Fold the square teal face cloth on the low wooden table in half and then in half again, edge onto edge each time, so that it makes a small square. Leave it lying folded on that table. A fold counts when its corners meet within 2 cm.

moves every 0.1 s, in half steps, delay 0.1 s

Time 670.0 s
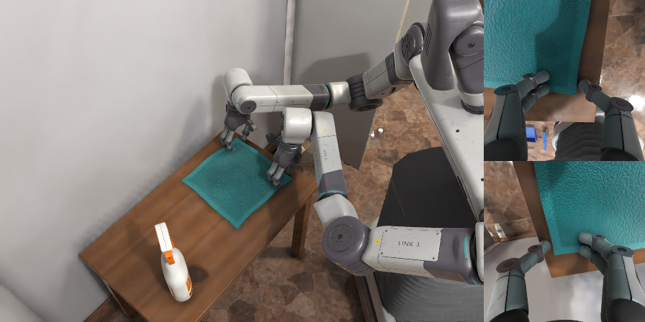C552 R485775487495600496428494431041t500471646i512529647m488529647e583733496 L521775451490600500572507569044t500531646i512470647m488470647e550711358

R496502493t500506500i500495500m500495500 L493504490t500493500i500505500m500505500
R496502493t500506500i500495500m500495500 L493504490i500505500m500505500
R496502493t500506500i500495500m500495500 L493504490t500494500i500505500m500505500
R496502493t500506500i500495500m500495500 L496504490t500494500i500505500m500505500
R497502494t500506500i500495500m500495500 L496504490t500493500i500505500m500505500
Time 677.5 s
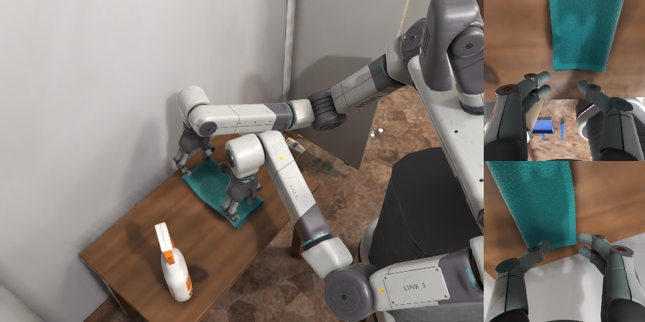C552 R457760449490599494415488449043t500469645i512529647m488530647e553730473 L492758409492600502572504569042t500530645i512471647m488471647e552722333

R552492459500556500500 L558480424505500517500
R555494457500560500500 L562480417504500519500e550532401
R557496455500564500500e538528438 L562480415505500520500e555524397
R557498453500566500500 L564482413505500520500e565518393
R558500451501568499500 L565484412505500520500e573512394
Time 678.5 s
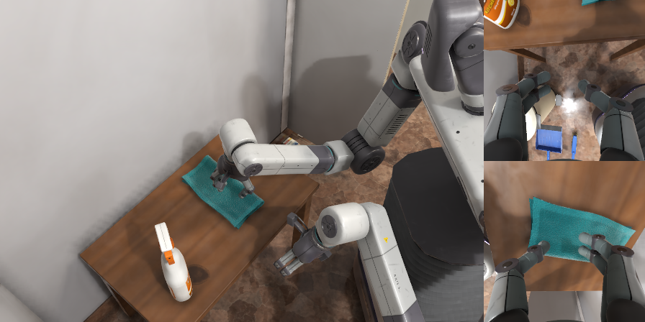C552 R485761427489599506416488554044t500469645i512530647m488530647e576742444 L522750366458590513567521571042t500530645i512471647m488471647e590729280

R526502481501528499500 L527496464503500509500e558492468
R516500491500516500500 L515498481501500504500e551508496
R510502493500512500500 L510490502503504506500e569544548
R512500492500512500500 L505484509505506509500e611576610
R512500492500512500500 L513498485501500504500e649578654
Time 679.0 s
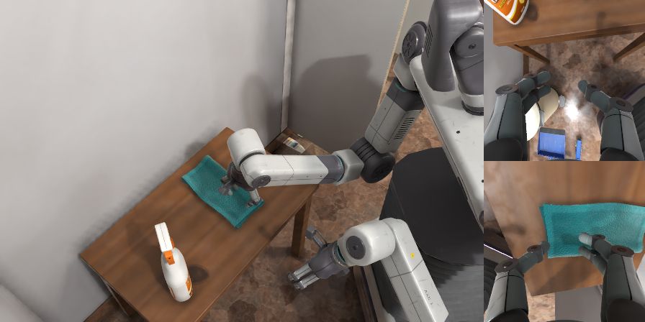C552 R489762423491599509428488568044t500469645i512530647m488530647e579742439 L526749362452586517568523570042t500530645i512471647m488471647e610736286

R507498496500508500500 L515508469494494500500e615542617
L511506479e550512554
Le508504514
L500500500
hold
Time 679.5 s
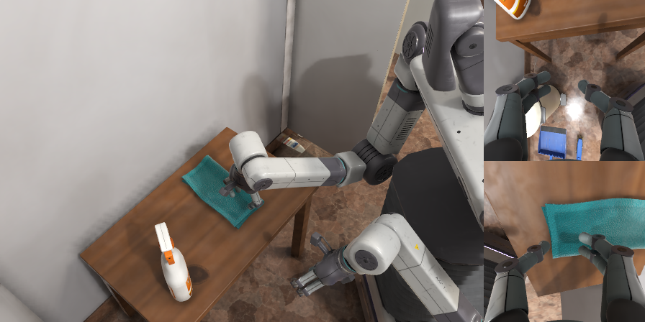C552 R490762423492599509430488570044t500469645i512530647m488530647e580742438 L528750358452587514566525571042t500530645i512471647m488471647e626741301

R503494500
hold
L501498504
hold
hold
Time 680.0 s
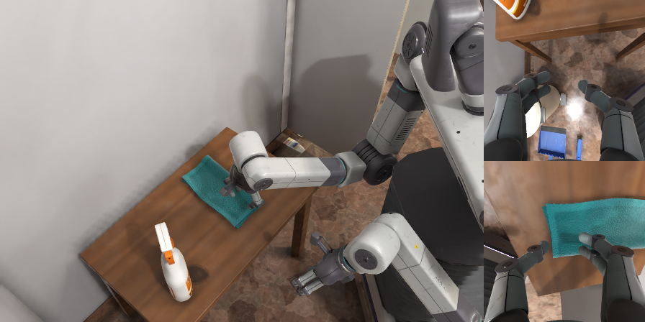C552 R490762423492599509430488570044t500469645i512530647m488530647e580742438 L528750358452587514566525571042t500530645i512471647m488471647e626741301

hold
R504530504494500508500
R510558507490500512500
R510560507491500508500
R503540503
R500528503 L500496500
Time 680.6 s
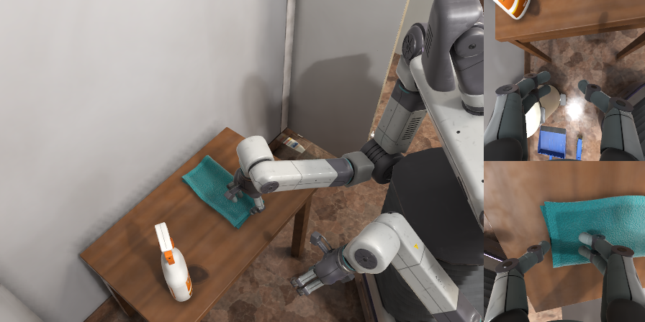C552 R491772423486599504431488571044t500469645i512530647m488530647e588744440 L528750359452587514566525571042t500530645i512471647m488471647e625741301

R501518501t500503500i500497500m500497500
R500506503i500498500
R497504506t500506499i500495499m500495499
R496504507t500510498i500493498m500493498
R496504507
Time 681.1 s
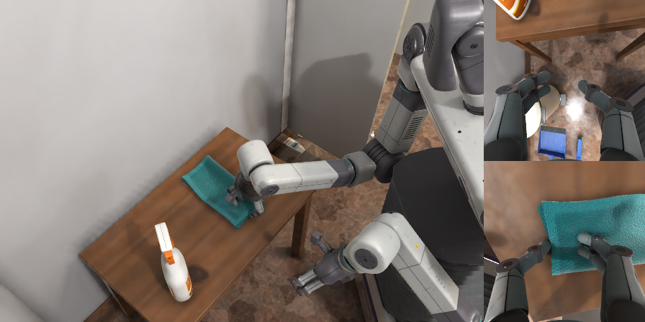C552 R491775424487599503431488571038t500471645i512527646m488527646e588744441 L528750358452587514566525571042t500530645i512471647m488471647e625741301

R496502507t500507499i500495499m500494499
R496500507t500505500i500496500m500495500
R497500506t500504500i500496500m500496500
R497500506t500504499i500496500m500496500
R497500506t500504499i500496500m500496500
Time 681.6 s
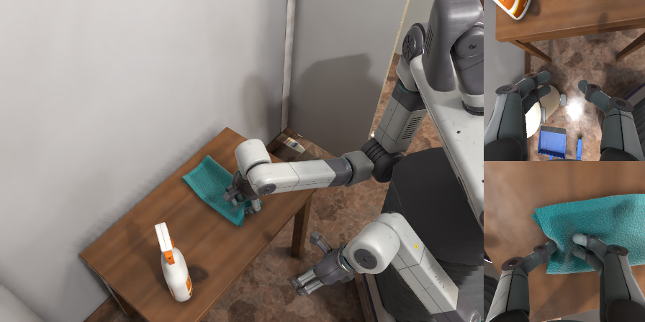C552 R490775425486599504431487571021t500481644i512519645m488519645e587744441 L528750358452587514566525571042t500530645i512471647m488471647e625741301

R497500506t500504499
R497500506t500503500i500498500m500498500
R497500506t500503500i500498500m500498500
R497500506t500503500i500498500m500498501
R497500506
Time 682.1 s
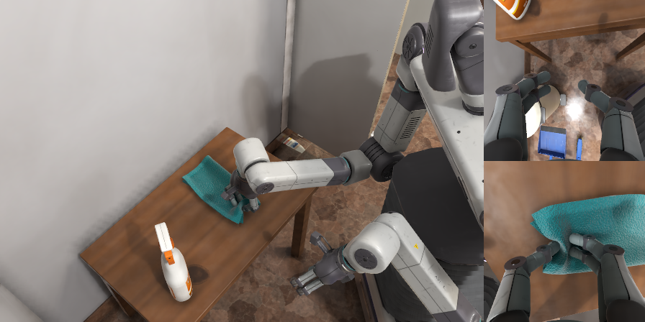C552 R488776427486599504431487571012t500485643i512515644m488514644e586744442 L528750358452587514566525571042t500530645i512471647m488471647e625741301

R497500506t500503500i500498501m500499501
R497500506t500503500m500499501
R497500506i500498501
Rt500504499i500498500m500499501
Rt500504499i500498500m500499501
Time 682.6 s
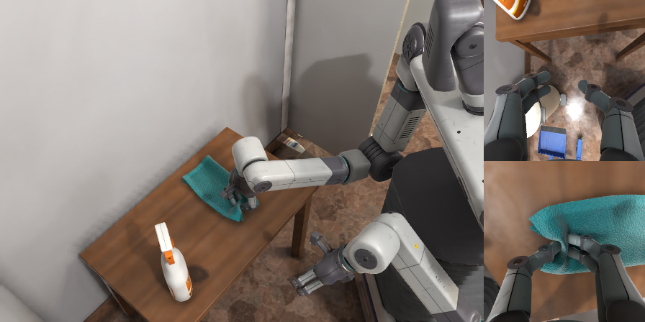C552 R487775427486599504431488571006t500487643i512511645m488510644e586744442 L528750358452587514566525571042t500530645i512471647m488471647e625741301

R501500501t500504499
R500498503t500504499i500498500
R497482506t500504499m500499500
R491464511t500504499i500498500
R482448516500500497500t500504499i500498500m500498500
R476444525i500498500e452488507
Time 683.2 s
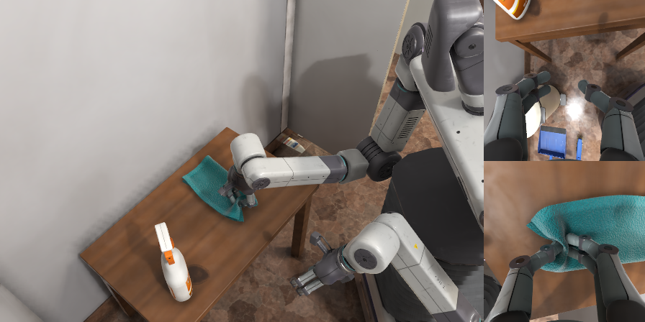C552 R486771429486599504431488571002t500490643i512510645m488510644e582743442 L528750358452587514566525571042t500530645i512471647m488471647e625741301

R469448531502500496500t500504499m500497500
R465454538i500497499
R459466541502500496500m500496499
R456480544t500504498i500496499
R457498545502500496500t500505498
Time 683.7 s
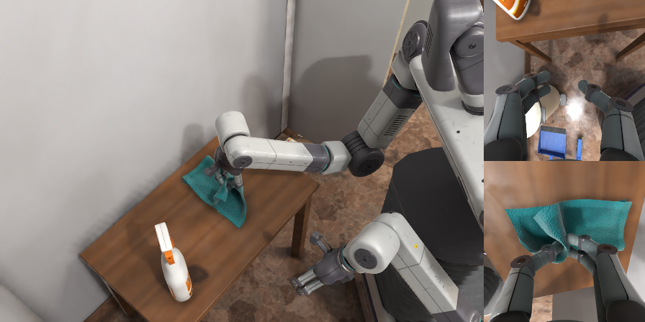C552 R477760438490599505430489571001t500491644i512509645m488509645e568739445 L528750358452587514566525571042t500530645i512471647m488471647e625741301

R462514541
R468524533501500499500
R474530527501500499500
R481532521
R487530515501500499500m500496499
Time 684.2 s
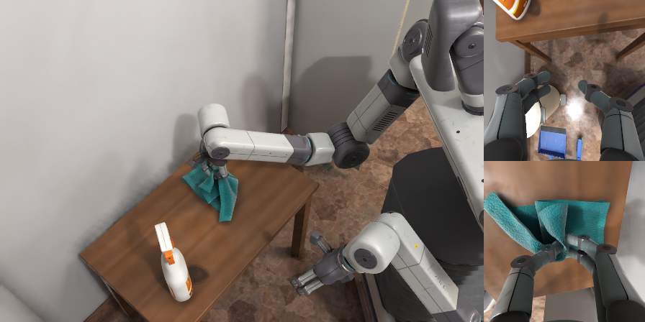C552 R468766447493600506430491571001t500491644i512509645m488509645e562737449 L528750358452587514566525571042t500530645i512471647m488471647e625741301

R494516508
R497504503500500500500
hold
Ri500496499
R503494497
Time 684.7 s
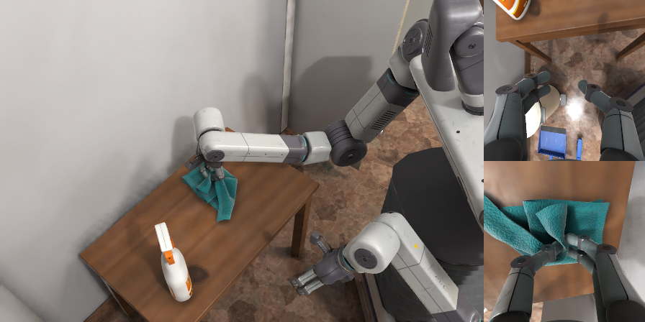C552 R466769449493600506430491571001t500491644i512509645m488508645e562736450 L528750359452587514566525571042t500530645i512471647m488471647e625741301

R507484493
R515470489499500501500
R522462482498500504500
R529462476
R535468467500500503500
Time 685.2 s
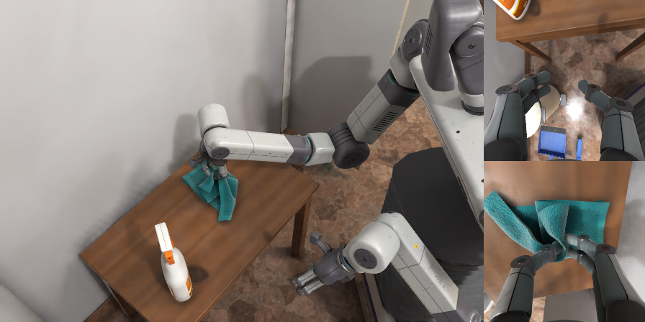C552 R470763445491599506430490571001t500490644i512508645m488508645e564738448 L528750359452587514566525571042t500530645i512471647m488471647e625741301

R540474460
R545488455498500504500
R548504455e540514487
R547522456499500501500
R542534460499500501500
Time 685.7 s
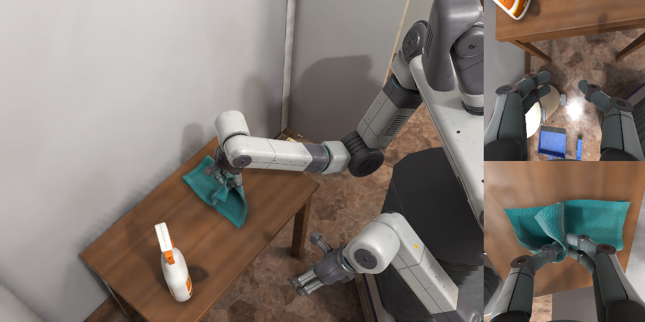C552 R481762434489599505430489571001t500490644i512508645m488508645e575741443 L528750358452587514566525571042t500530645i512471647m488471647e625741301

R537544466497500503500
R532548470498500504500
R525544477
R519536482
R509518492
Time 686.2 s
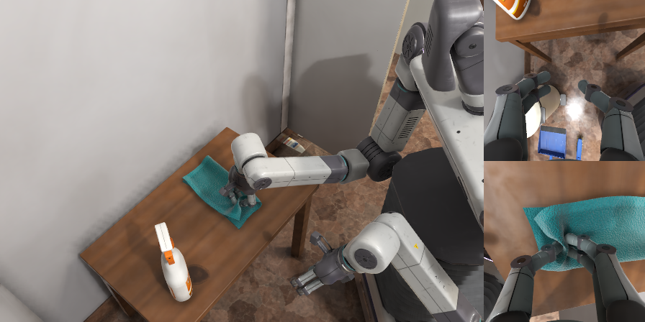C552 R488774426487599504431488571001t500491644i512508646m488508645e586744442 L528750358452587514566525571042t500530645i512471647m488471647e625741301

R504506499
R501498501499498501500
hold
hold
hold
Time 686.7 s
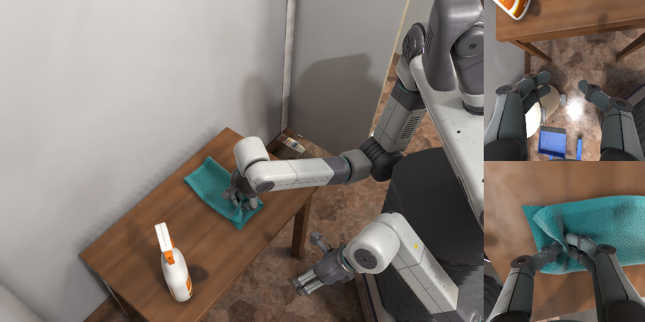C552 R489775426486599503430488571001t500491644i512508646m488508645e586744442 L528750358452587514566525571042t500530645i512471647m488471647e625741301

hold
hold
R501500501
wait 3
R503498500i500497499
R506498497t500501500i500501500m500501500
R507498496t500496501i500504501m500504501
R506498495t500494502i500505501m500506501
R507498493t500490502i500508501m500508501
R507498493t500494501i500506501m500506501
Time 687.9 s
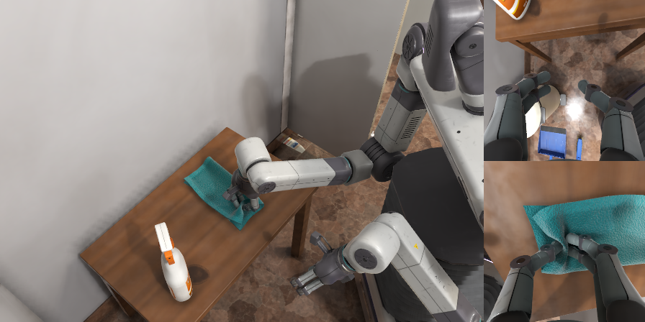C552 R490775425486599503430488571008t500487645i512512646m488512646e588744441 L528750358452587514566525571042t500530645i512471647m488471647e625741301

R507496493t500490500i500510500m500510500
R507496493t500494500i500507500m500507500
R509494492t500488500i500511499m500512500
R507492493t500492501i500503500m500508501
R506490495t500488500i500504500m500507500
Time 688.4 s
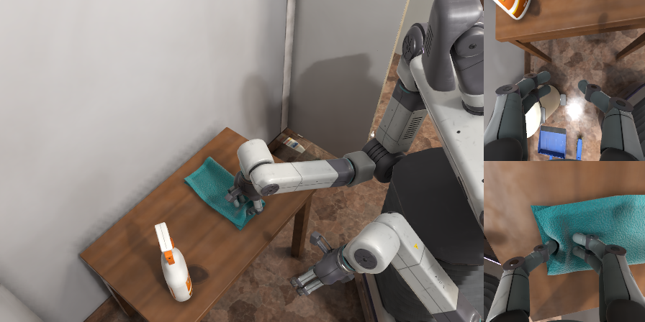C552 R492774423486599503430488571030t500476645i512524646m488524646e589744441 L528750358452587514566525571042t500530645i512471647m488471647e625741301

R506488497499500499500t500490500i500503500m500503500
R506484497t500496500i500505500m500503500
R503480500t500499500i500505500m500503500
R500474500499500499500t500500501i500505500m500504500
R500470503t500498500i500505500m500504500
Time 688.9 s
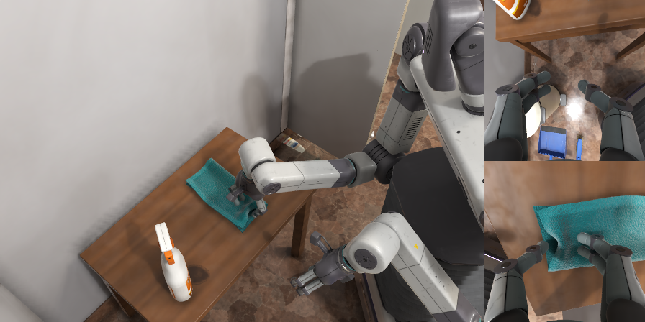C552 R493771423487599503430489571045t500467645i512529646m488529647e588744439 L528750358452587514566525571042t500530645i512471647m488471647e625741301

R500468503499500499500t500497500i500506500m500505500
R500470503499500499500t500497500i500504500
R499478501
hold
R501496501
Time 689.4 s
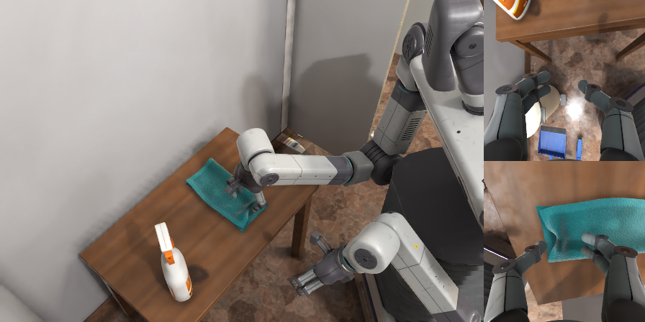C552 R492765423488599502430490571053t500464646i512534646m488535646e586743438 L528750358452587514566525571042t500530645i512471647m488471647e625741301

hold
R503500500t500499500i500502500m500501500
R509520495507500496500
R515538489512498492500i500501500
R512542492510498493500m500501500e501504510
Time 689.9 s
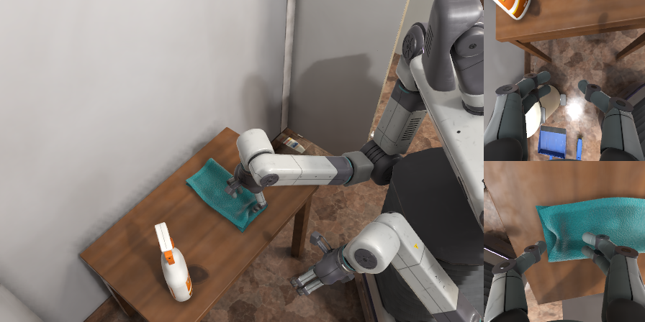C552 R493768422490599505430490570055t500463646i512536646m488535646e586743438 L528750358452587514566525571042t500530645i512471647m488471647e625741301

R506536497
R501526501
R501516501t500502500i500498500m500498500
R500506503t500504499
R498504504501500501500t500507499i500495500m500495500
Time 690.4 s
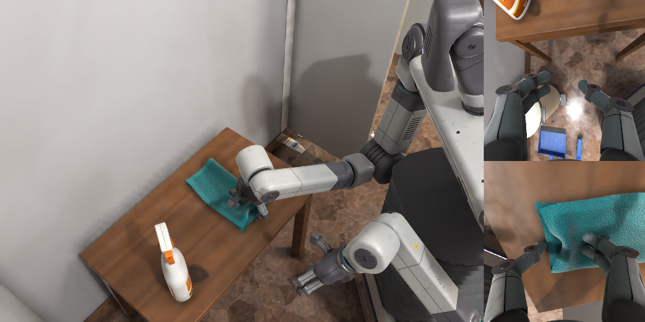C552 R494775422492599507429489569055t500464646i512535646m488535646e587744440 L528750358452587514566525571042t500530645i512471647m488471647e625741301

R497504506t500510498i500493499m500493499
R496502507503500503500t500510499i500493499m500493499
R496502507503500503500t500508499i500493499m500493499
R497500506503500503500t500507499i500494499m500494499
R497500506503500503500t500506500i500494500m500494500
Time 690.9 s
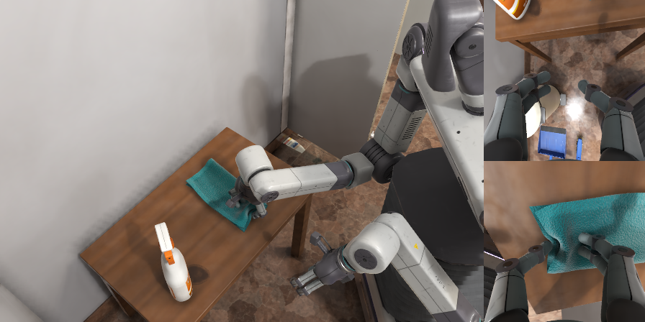C552 R493775423491599509429487569037t500474644i512528645m488528646e587744440 L528750358452587514566525571042t500530645i512471647m488471647e625741301

R497500506503500503500t500505500i500495500m500495500
R497500506503500503500t500504500i500495500m500495500
R498500504504500504500t500504500i500495500m500495500
R498500504504500504500t500504499i500495499m500495499
R497500506504500504500t500504499i500495499m500495499
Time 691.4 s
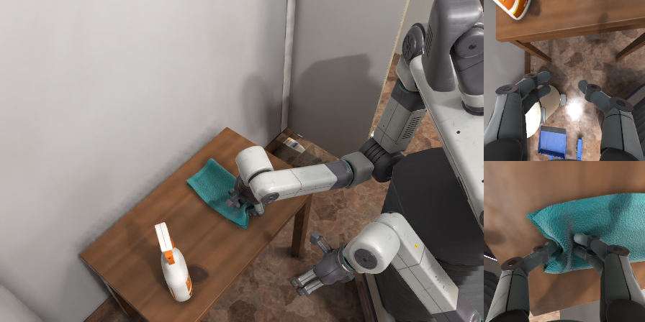C552 R492775424488599512429483569023t500481643i512521645m488521645e587744442 L528750358452587514566525571042t500530645i512471647m488471647e625741301

R497500506504500504500t500504499i500495499m500496499
R498498504504500504500t500503500i500497500m500497500
R498498504504500504500i500497500m500497500
R497498506t500502500
R497496506t500503500i500497500m500497500
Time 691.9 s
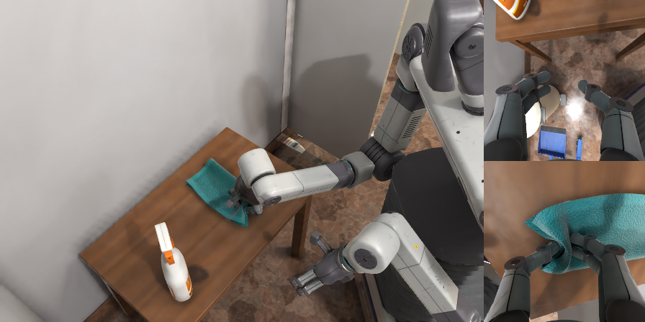C552 R491776425485598515430478568014t500485643i512516645m488516645e587744443 L528750358452587514566525571042t500530645i512471647m488471647e625741301

R496496504
R496496504t500503500m500498500
R497496506t500503500i500497500m500497500
R497496506
R497496506t500504499i500497499m500497499
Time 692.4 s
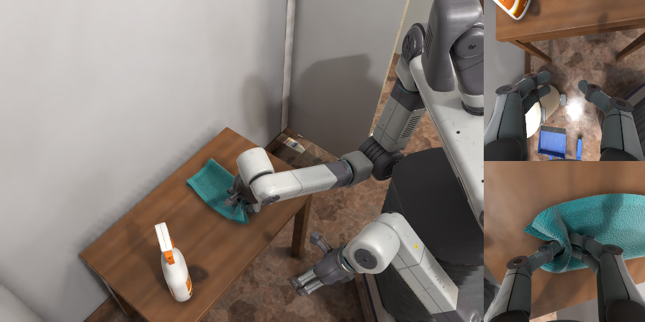C552 R490775426485598515430478568010t500487643i512514645m488514645e586744443 L528750358452587514566525571042t500530645i512471647m488471647e625741301

Ri500496499m500496499
Rt500504499
R500498500
Rt500504499
R500496500
R496480504i500496499
R493464510497500500500m500496499
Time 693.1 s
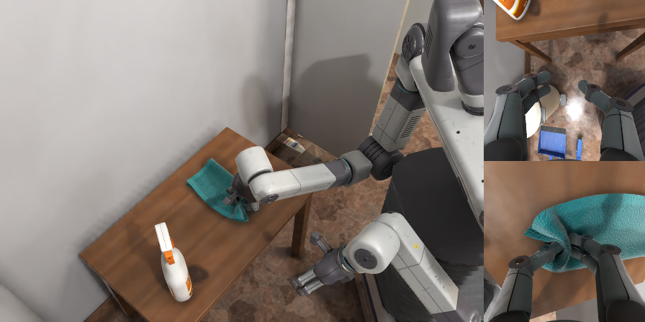C552 R489775427485598515430478568007t500489644i512513645m488512645e585744443 L528750358452587514566525571042t500530645i512471647m488471647e625741301

R487454515496500498500
R482452519496500496500
R488468514t500505498
hold
hold
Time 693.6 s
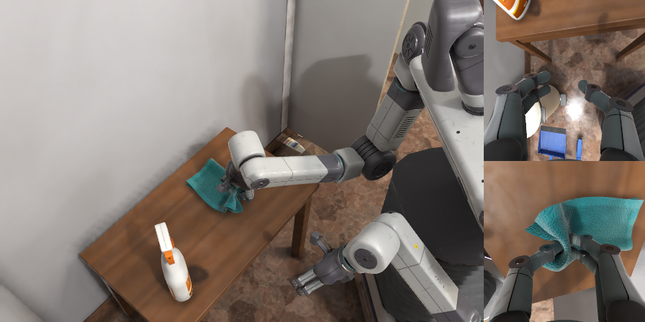C552 R486766430487598513430482569006t500489644i512512645m488512645e580743442 L528750358452587514566525571042t500530645i512471647m488471647e625741301

hold
Ri500496499
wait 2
R491488508
R478472523497500497500
R468468533496500496500
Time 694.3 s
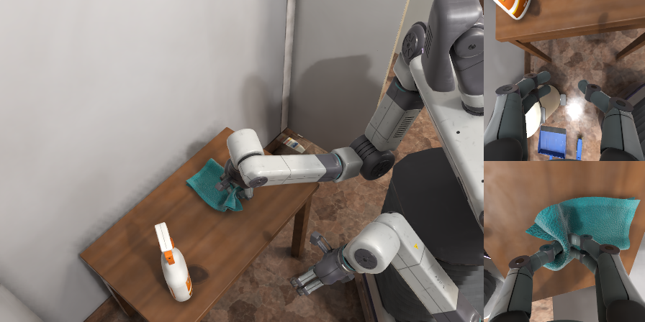C552 R484764432487598512430482569006t500489644i512512645m488512645e577742443 L528750358452587514566525571042t500530645i512471647m488471647e625741301

R463476537495500494500
R463494537496500496500
R465508536494500497500
R471520530494500497500
R475526526496500496500
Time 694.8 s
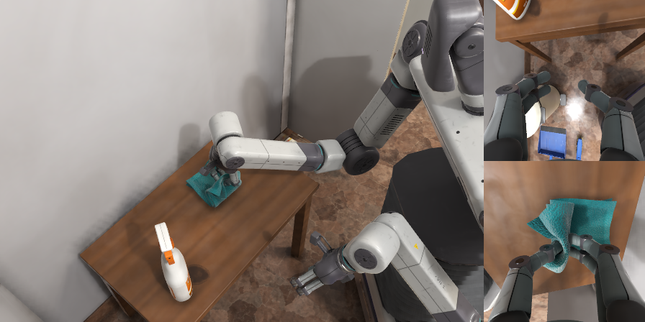C552 R475763441492599508429489569006t500489644i512512645m488512645e568739445 L528750358452587514566525571042t500530645i512471647m488471647e625741301

R482530519497500497500
R485528514e490496515
R493520507499500499500
R498506504
hold
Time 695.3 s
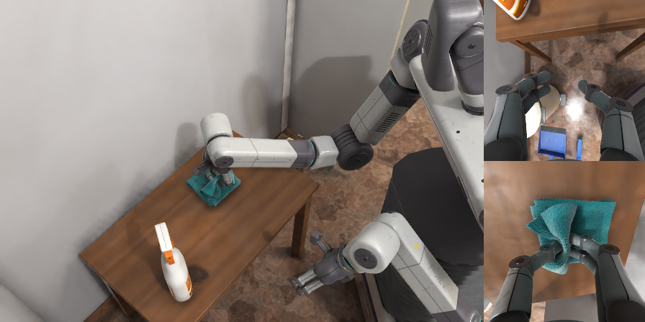C552 R471770444494600506429492570006t500489644i512512645m488512645e566738448 L528750359452587514566525571042t500530645i512471647m488471647e625741301

hold
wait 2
R494498505
R488498514
R485496516
R487496515
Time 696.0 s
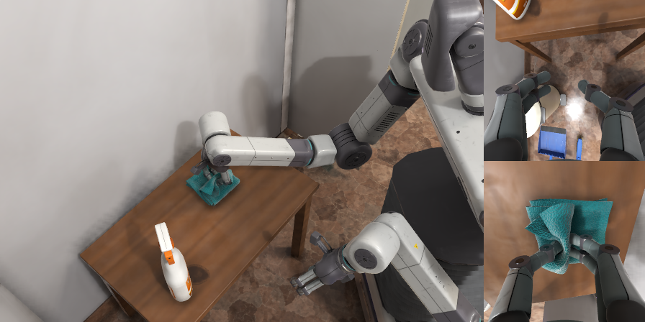C552 R469770446494600506429492570006t500489644i512512645m488512645e564738449 L528750358452587514566525571042t500530645i512471647m488471647e625741301

R491496508t500502499i500499500m500499500
Rt500496501i500503501m500503501
Rt500493501i500506501m500506501
Rt500493501i500506501m500506501
Rt500494501
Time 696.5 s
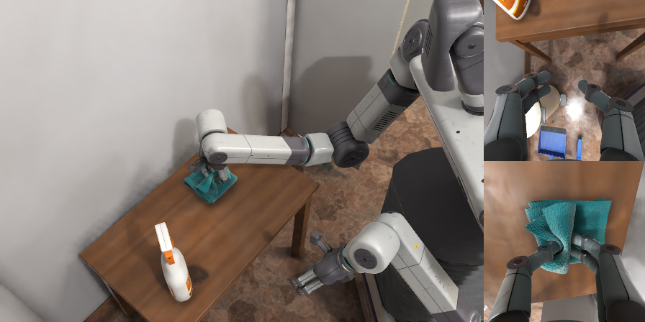C552 R468770447494600506429491570017t500483645i512516646m488516646e563737449 L528750358452587514566525571042t500530645i512471647m488471647e625741301

Rt500498501
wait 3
Rt500502500i500499500m500499500
R501498501t500504498i500497499m500498499
R501500501t500507498i500495499m500495499
Rt500509497i500493498m500494498
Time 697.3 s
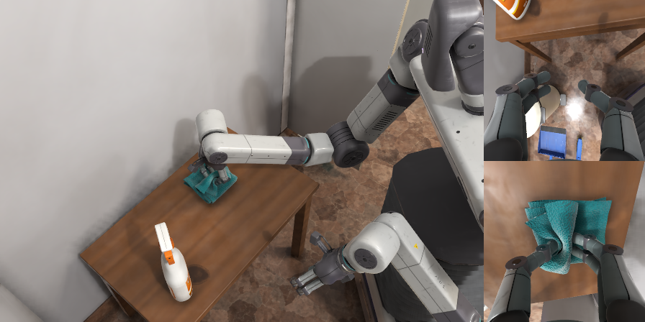C552 R468770447494600506429491570015t500484645i512516646m488516646e563737449 L528750358452587514566525571042t500530645i512471647m488471647e625741301

hold
R501498499t500506498i500495499m500496499
Ri500496499m500496500
hold
Ri500496499m500496499
Rt500505499
Ri500496499m500496499
hold
R501494501t500505498i500495499m500496499
